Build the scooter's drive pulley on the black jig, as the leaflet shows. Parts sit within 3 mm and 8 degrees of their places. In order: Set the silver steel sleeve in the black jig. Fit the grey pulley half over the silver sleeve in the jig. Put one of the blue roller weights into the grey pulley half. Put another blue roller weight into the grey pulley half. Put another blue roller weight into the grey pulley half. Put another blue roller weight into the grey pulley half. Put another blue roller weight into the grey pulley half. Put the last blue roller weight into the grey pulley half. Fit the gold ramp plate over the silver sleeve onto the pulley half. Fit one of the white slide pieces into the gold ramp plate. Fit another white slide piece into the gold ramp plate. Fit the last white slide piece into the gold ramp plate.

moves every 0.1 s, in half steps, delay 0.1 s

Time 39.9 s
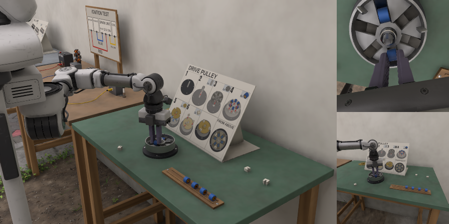C521 R484658569502600499591498458014e398601601

R500514500
R500508500
hold
hold
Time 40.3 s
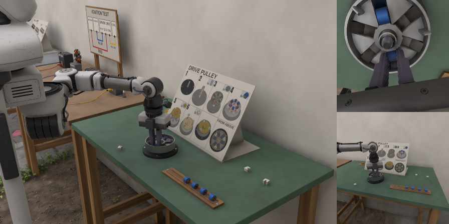C521 R484661569503600499591497458014e397603602

R500500500500500500504
hold
hold
hold
hold
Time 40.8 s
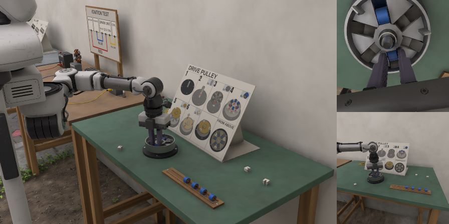C521 R484661569503600499591497458018e397603602

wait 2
R500486500
R500470500
R502448498
R504436490502502500500e511458496
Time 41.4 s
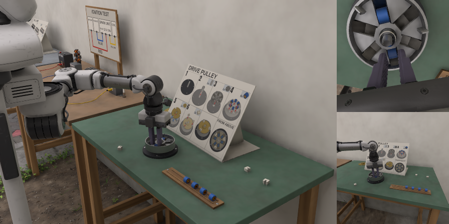C521 R484658569503600499591497458018e397602601

R516438464507510497500
R529454434513518496511
R541474414515524492500
R547486404518526491500e594464485
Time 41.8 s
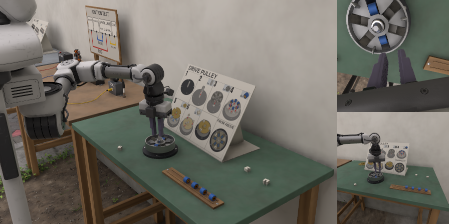C521 R487646561505600504588498452018e404594601

R547494401516526491500e601466479
R546500398516528489500e604470471
R548504397516528487500e607478465
R548508397516528487500e609480458
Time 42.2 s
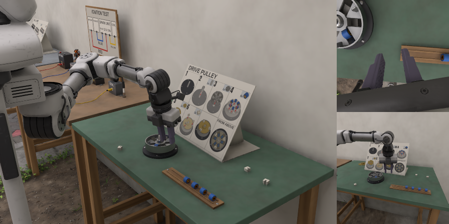C521 R497644541513598514577499436029e425587597

R547516401515526486500e606486449
R544526406513526486500e596494447
R535538425508520489500e579506455
R523546449505512493500
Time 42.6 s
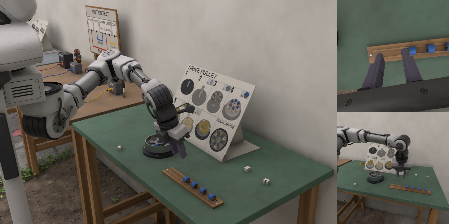C521 R507648519526594521563500422029e447584586

R513540474
R504528489500502498500
R500514498
hold
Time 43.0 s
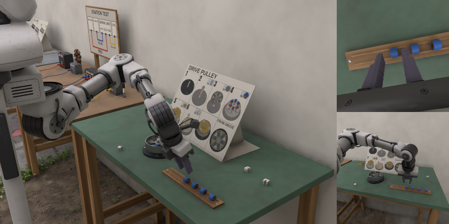C521 R510656512531593522559500419029e456587581

hold
R500500500
R500502500
R500510500
R500520500500502500500
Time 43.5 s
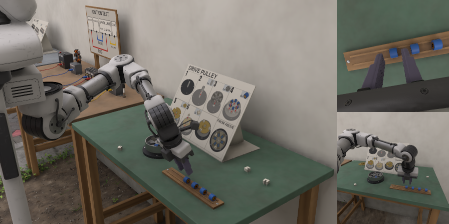C521 R510656512531593522558500419029e456587582

R500530500
R500536500500502500500
R500532500
R500520500
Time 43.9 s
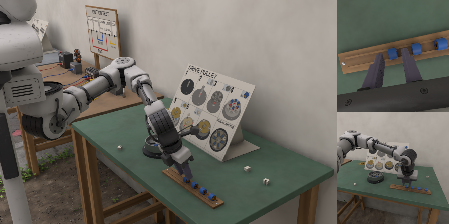C521 R510662512531593522557500418029e457590582

hold
R500502500
R500500500500500500483
hold
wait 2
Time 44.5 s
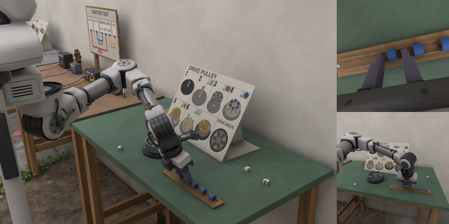C521 R510665512531593522557500418029e457592582

hold
hold
hold
hold
R500486500
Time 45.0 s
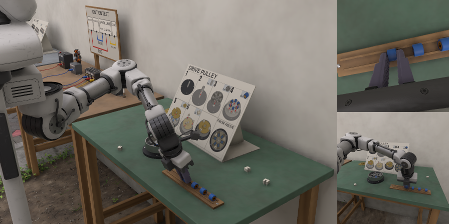C521 R510665512531593522557500418014e457592582

R498468502e489476504
R494442511497506504500
R487424526495510507500
R475426553492516511500
